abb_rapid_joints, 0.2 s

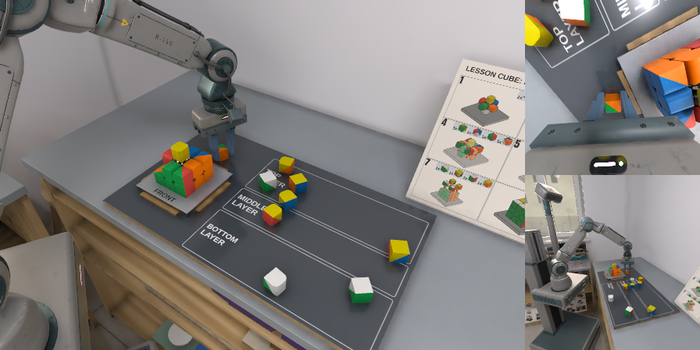R joints -56 37 -35 95 24 55 92, 523 276 821, 1 0 -100, -98 -18 -1, 29. Torso joints 377. Camera 325 -405 1351, 31 70 -65, 92 -40 1
MoveAbsJ [-55.5,37.0,-34.9,95.0,24.4,55.2,91.9], vmax, fine, tool0;
g_MoveTo 28.6;
Set_torso [377.2];

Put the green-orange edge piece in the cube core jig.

MoveAbsJ [-55.7,35.8,-35.2,94.4,23.4,56.7,91.6], vmax, fine, tool0;
g_MoveTo 0.5;
